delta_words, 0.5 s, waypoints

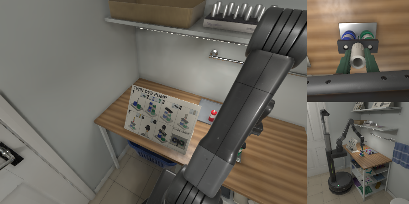R 436 630 414, 0 100 0, 92 0 -40, 27. Base. Head 29 43. Camera 781, 0 68 73, 100 0 0

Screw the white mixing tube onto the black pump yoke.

R away 1 cw 2 open 15 B501500500
